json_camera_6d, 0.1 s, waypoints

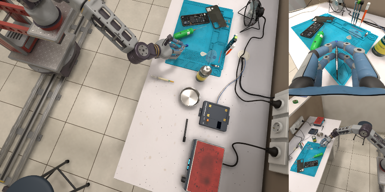R 175 -246 801, 80 -27 54, 47 84 -26, 0, tips 18 -7 146, 18 6 146, -18 10 147, -18 -11 147. Base. Camera 773, -3 -29 -96
{"arm": {"position": [0.175, -0.246, 0.801], "rotation": [0.386, -0.462, -0.798, 0.465, 0.845, -0.264], "gripper": 0.000, "thumb": [0.018, -0.007, 0.146], "index": [0.018, 0.006, 0.146], "middle": [-0.018, 0.010, 0.147], "ring": [-0.018, -0.011, 0.147]}, "base": [0.000, 0.000, 0.000]}

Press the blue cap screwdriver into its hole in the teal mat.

{"arm": {"position": [0.115, -0.241, 0.803], "rotation": [0.315, -0.560, -0.767, 0.684, 0.694, -0.226], "gripper": 0.000, "thumb": [0.018, -0.004, 0.145], "index": [0.018, 0.003, 0.145], "middle": [-0.018, 0.004, 0.145], "ring": [-0.018, -0.006, 0.145]}, "base": [0.000, 0.001, 0.000]}
